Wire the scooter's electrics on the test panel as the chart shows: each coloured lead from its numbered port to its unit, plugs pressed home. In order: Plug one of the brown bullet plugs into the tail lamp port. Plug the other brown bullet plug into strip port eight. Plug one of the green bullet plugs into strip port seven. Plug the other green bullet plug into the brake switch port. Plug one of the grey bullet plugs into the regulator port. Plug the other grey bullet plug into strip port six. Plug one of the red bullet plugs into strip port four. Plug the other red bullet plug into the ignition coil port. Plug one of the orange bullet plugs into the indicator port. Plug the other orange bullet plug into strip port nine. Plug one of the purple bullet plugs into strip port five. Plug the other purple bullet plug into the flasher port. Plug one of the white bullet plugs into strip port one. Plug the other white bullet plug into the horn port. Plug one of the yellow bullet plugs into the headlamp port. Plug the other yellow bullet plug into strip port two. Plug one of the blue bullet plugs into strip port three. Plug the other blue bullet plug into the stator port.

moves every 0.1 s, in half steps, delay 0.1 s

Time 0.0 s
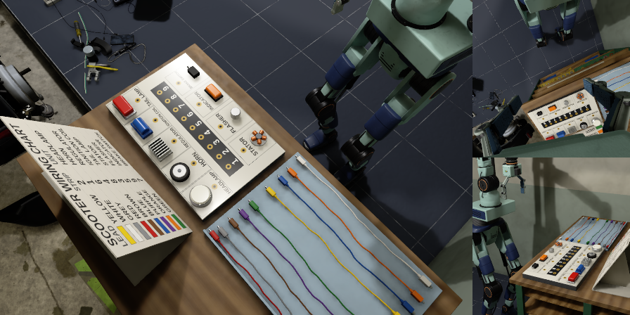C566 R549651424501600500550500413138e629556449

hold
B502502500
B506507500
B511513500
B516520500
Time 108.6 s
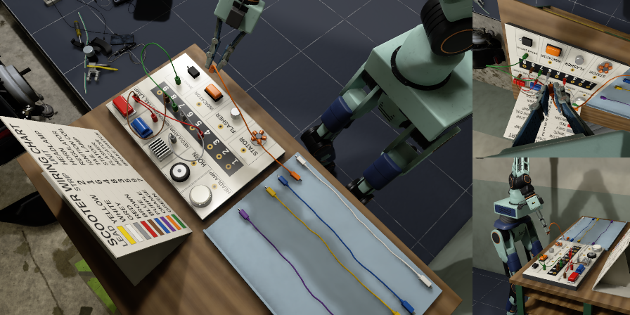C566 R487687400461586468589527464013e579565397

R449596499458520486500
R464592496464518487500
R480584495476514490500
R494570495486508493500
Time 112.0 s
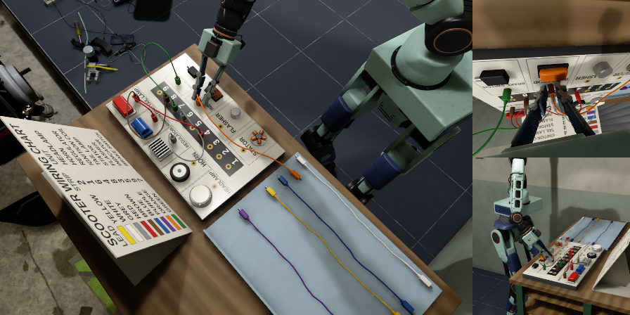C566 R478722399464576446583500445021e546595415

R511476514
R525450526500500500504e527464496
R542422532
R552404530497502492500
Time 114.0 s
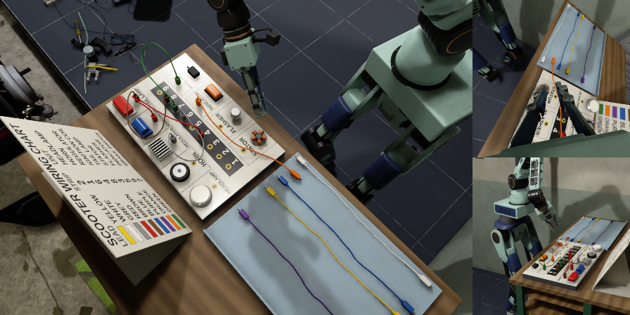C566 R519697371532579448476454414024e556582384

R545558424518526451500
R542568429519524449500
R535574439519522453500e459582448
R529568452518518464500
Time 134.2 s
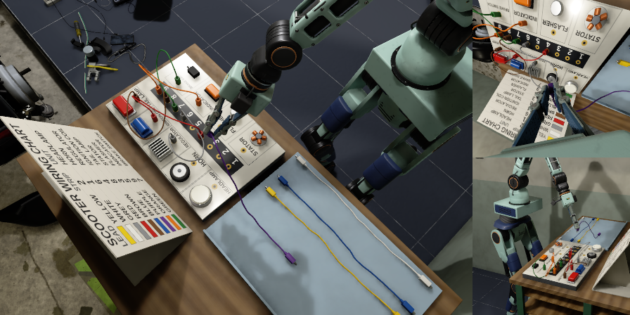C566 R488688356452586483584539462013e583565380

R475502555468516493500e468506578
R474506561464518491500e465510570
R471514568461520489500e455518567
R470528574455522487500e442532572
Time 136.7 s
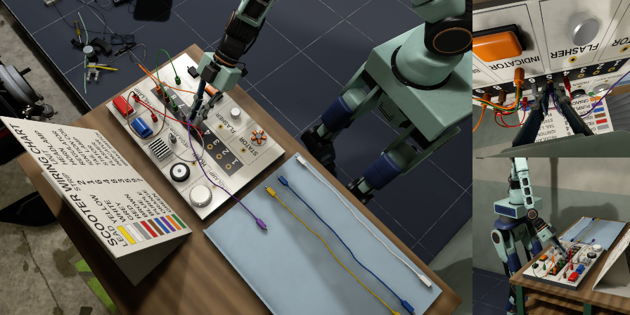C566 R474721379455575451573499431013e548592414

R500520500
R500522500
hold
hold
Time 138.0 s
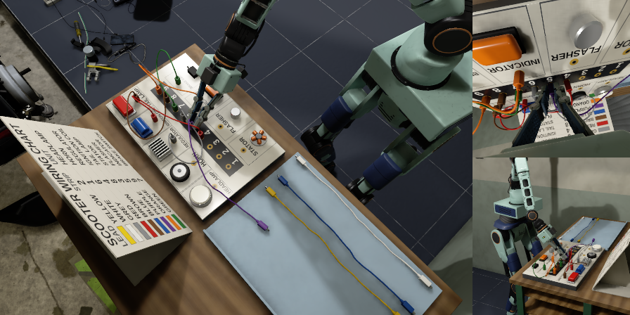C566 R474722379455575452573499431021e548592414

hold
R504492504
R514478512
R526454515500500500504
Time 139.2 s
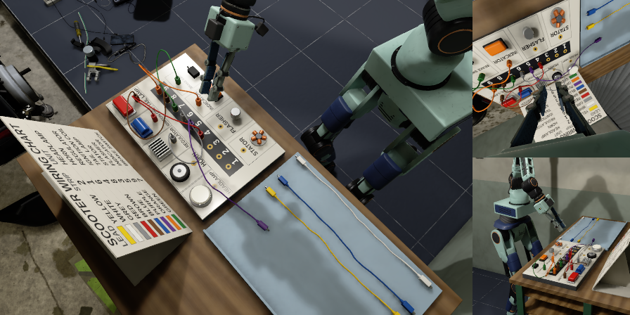C566 R487682378472582450556472422024e572569400

R527474433493526447500
R530508417493526447500
R529534414496526449500
R530548412497528447500
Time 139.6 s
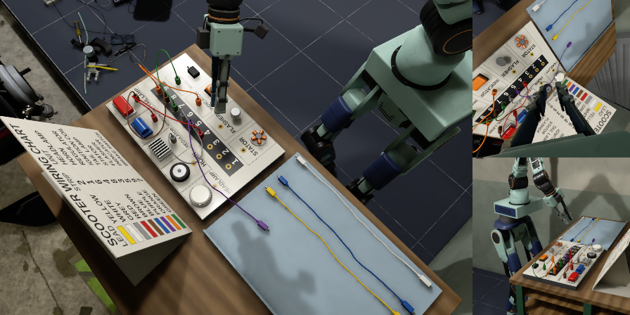C566 R494680361499586449520450415024e568571390

R531554411500528446500
R532556413502528447500
R531556415505526449500
R531556415508526448500
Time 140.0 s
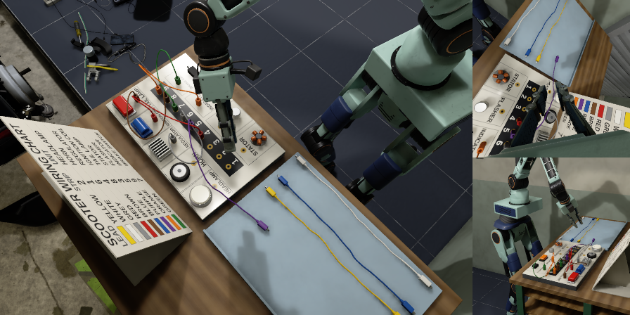C566 R500690344519584449486451414024e560579383

R530556417509526451500
R529558419509524451500
R530562421512524450500
R525570428513522451500
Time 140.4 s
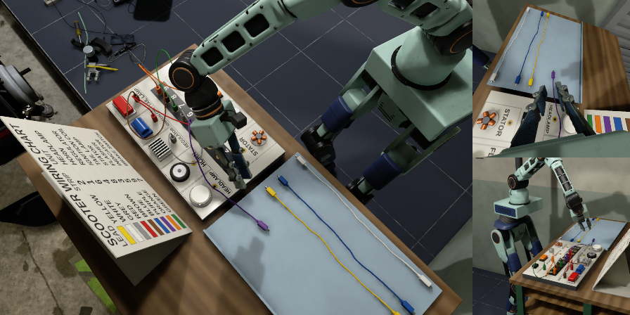C566 R506703326541576450455470416024e549594372

R522578437516520454500
R517576453514518462500
R513558466508512475500
R506532483504506488500
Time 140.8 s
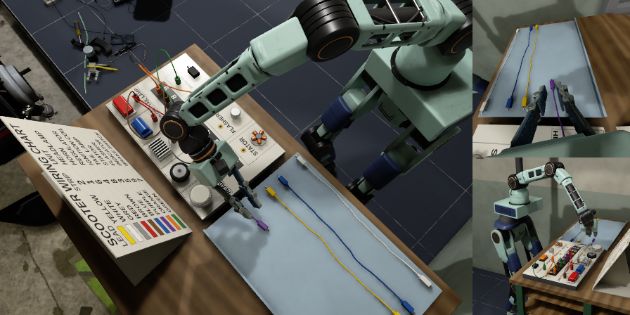C566 R511720313558565451438498422024e538620364

R504514493
R499504497500502500500
hold
hold
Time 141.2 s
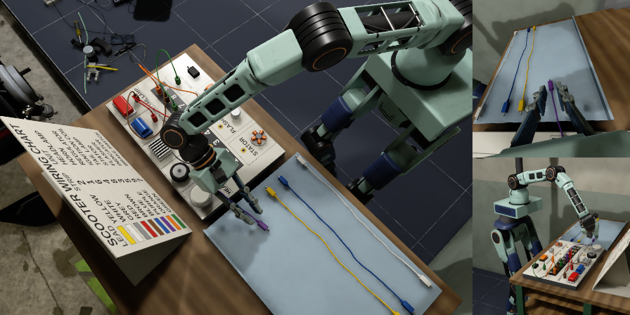C566 R511721312559564451436500423024e538622363

R508504497
R515510492500502500500e506496487
R522516487
R523522485501504498500
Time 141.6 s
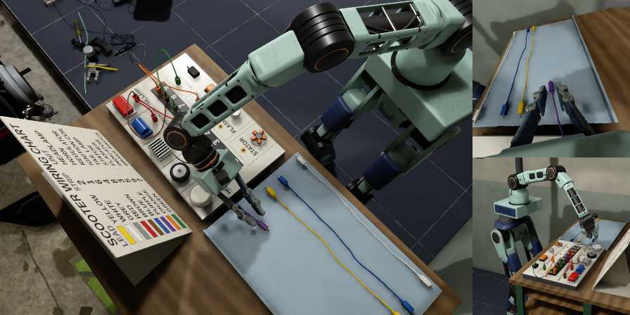C566 R514723311558564450436500423024e538622362

R520524487
R509522496
R504518497
R501512498
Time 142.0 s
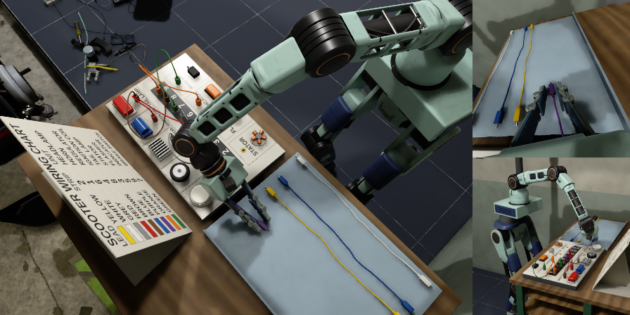C566 R517728309558564450434500424024e539623360

R503506499
R503504499500500500497
R501504498500500500490
R500504500500500500490
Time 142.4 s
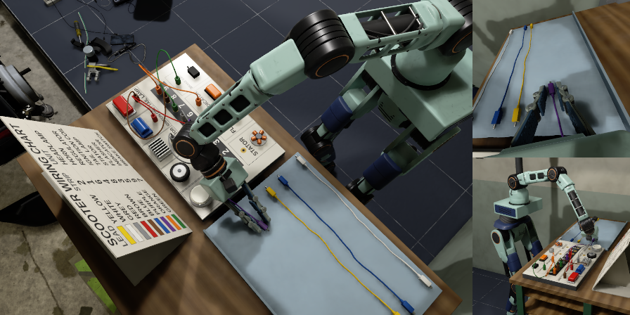C566 R517729309559564450435500424019e539624360

R500502500499500502482
R500502500
R500502500500500500500
hold
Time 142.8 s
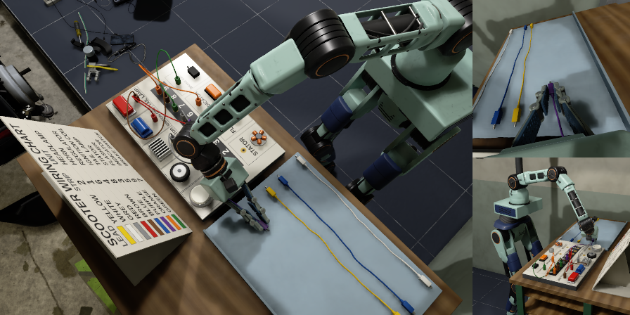C566 R517729309558564449435500424013e539624360

hold
hold
R500484500501500503500
R498464504503500508500
R493432514509498518500
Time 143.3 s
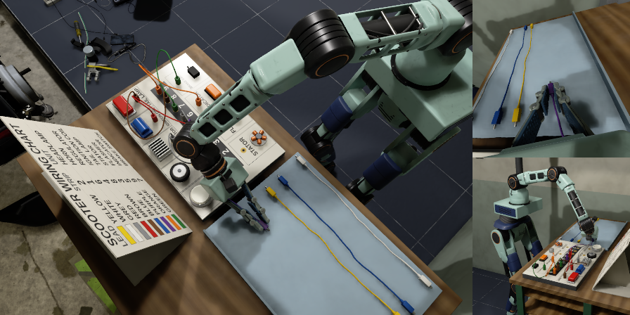C566 R517728309558564450435500424013e539622360

R490410529514496525500
R482396545517496533500
R475394559521496538500
R474396565523494538500
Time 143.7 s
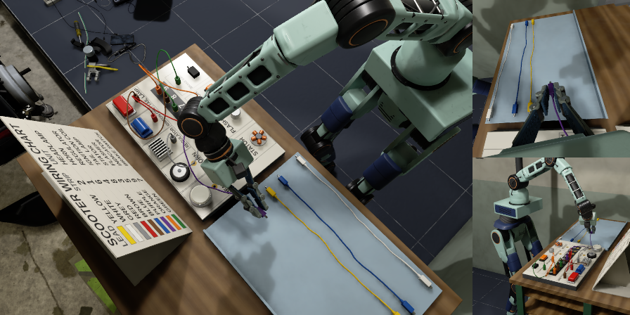C566 R515710315545578456436494423013e550600361

R473394567523494538500
R472402569523494538500
R470408574527494540500
R468434587529494541500e582442514
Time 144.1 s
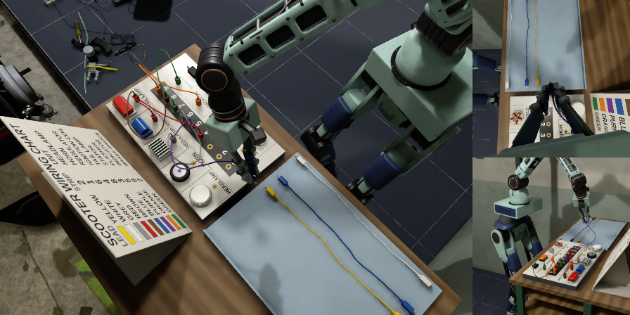C566 R508685331517595474442488419013e574574366

R465460601529494541500
R463486609529492541500
R460500616530492542500
R462506615530494542500
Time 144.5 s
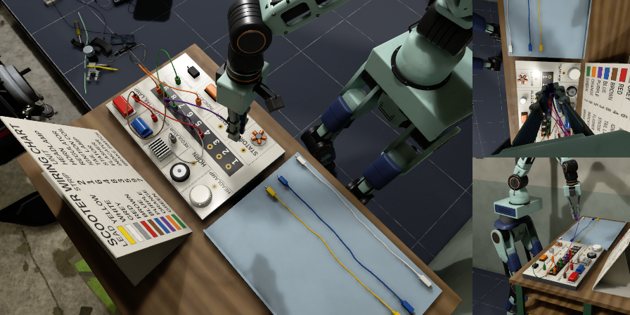C566 R502678351491599492450488414013e585567369

R463512609532496543500
R474528583530496538500
R485548553527496531500
R494568521524496528500
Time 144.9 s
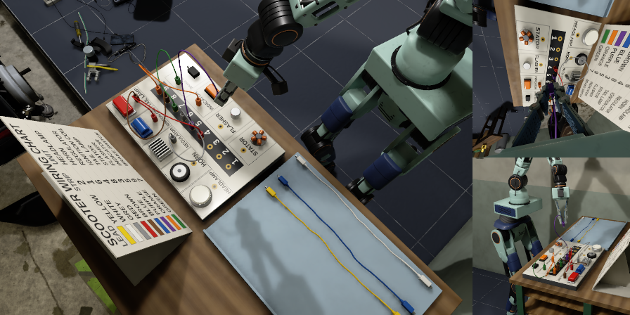C566 R494682374459590513457494410013e592565367

R502580501521496526500
R505582494516498521500
R505586494514498516500
R504584497509498509500
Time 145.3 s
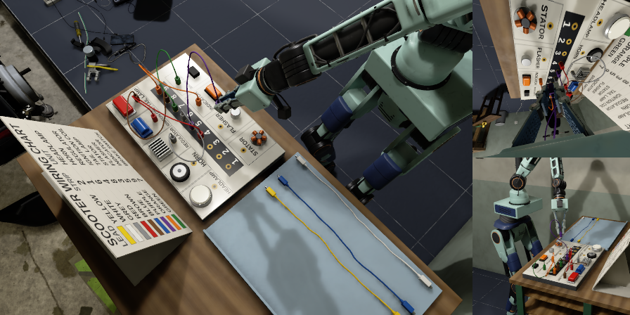C566 R495697375445580523459498409013e591576347

R503580499
R501560498
R501538498500500500500
R502518501
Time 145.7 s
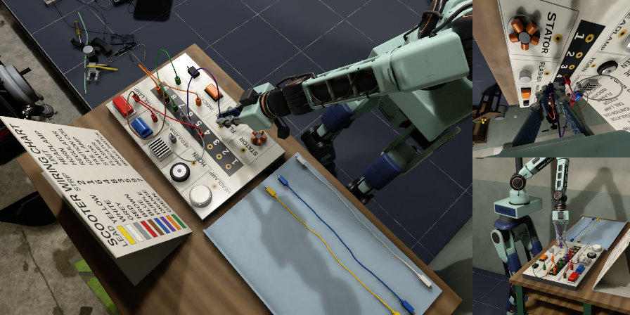C566 R495713375441577526460500408013e586591333

hold
R500500500
hold
hold
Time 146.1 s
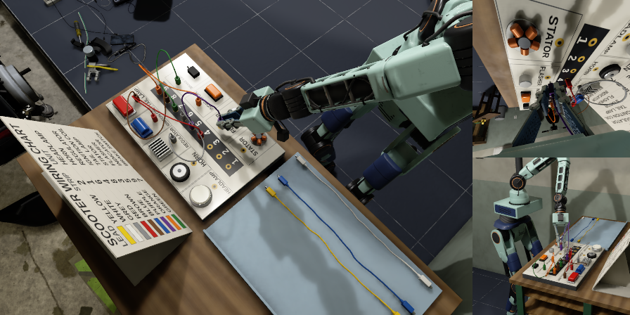C566 R495716375441577526460500408013e585593332

hold
hold
hold
hold
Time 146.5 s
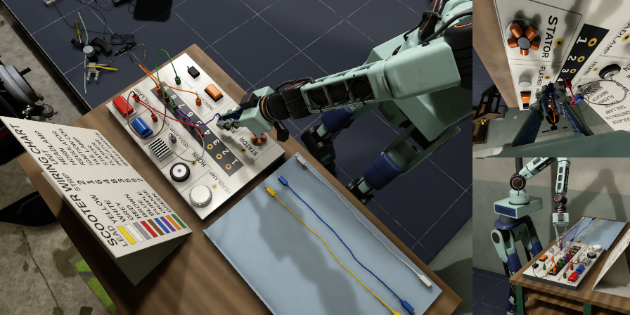C566 R495716375441577526460500408013e585593332

R499510506499500502500
R499518511498500504500
R500518509
R500514504
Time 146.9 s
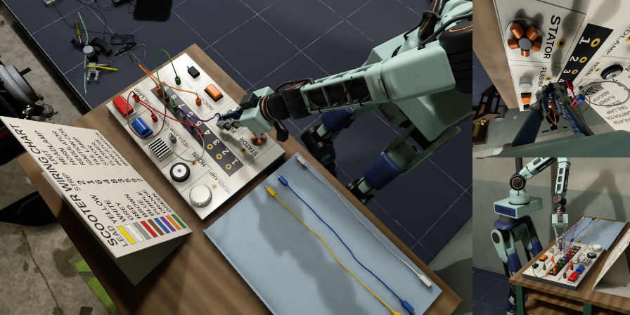C566 R495718376440576525460499408013e583594331

R500512500
R499512497
R498514499
R500516500
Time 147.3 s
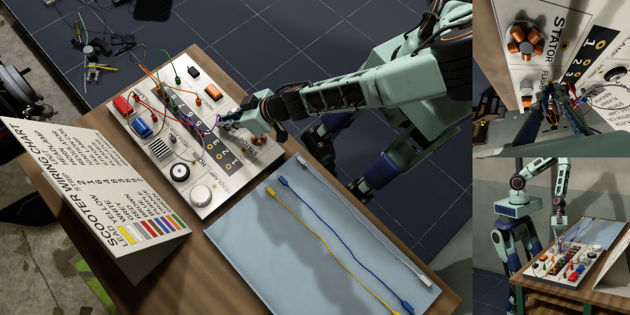C566 R495720377440576526460499408013e581597330

R498518499
R498520499
R498516499
hold
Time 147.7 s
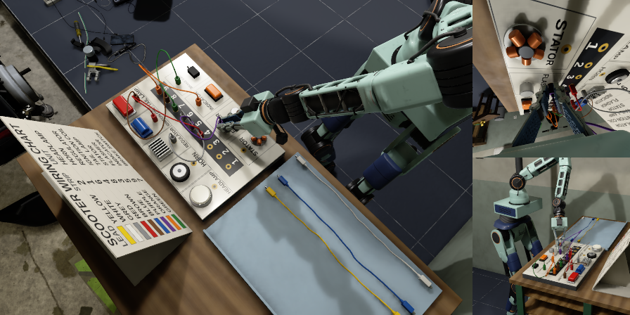C566 R495722377439575526460499408013e581599329

R500508500
R500504500
R500500500
R500498500
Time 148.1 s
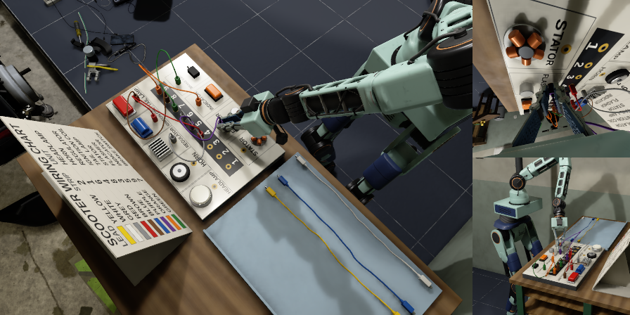C566 R495722377440576526460499408013e581599329

R500496500
hold
hold
R500496500500500500514
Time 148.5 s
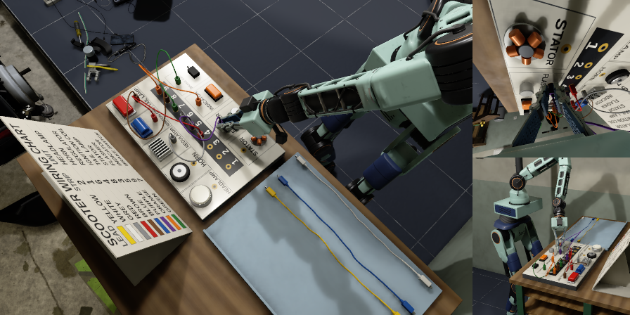C566 R495722377441576525460499408013e581598330

R500496500500500500507
hold
hold
R505494498
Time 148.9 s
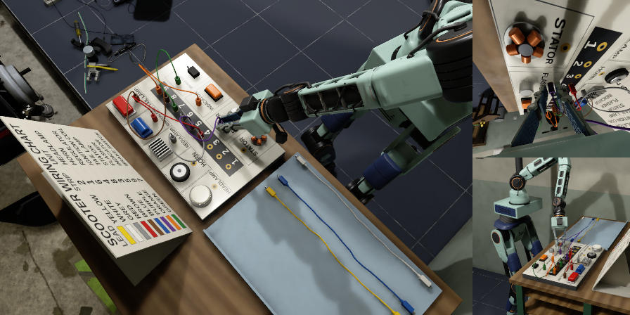C566 R495721377441576525460499408020e581597330

R517480493
R526450488500500500504
R531418487
R530400488505494498500
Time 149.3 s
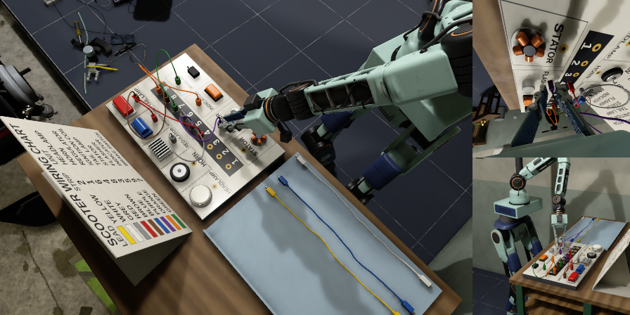C566 R499713375440576525460499408024e591588333

R521402493515486496500
R509412496524478492500
R502420496533470487500
R500428500539464484500
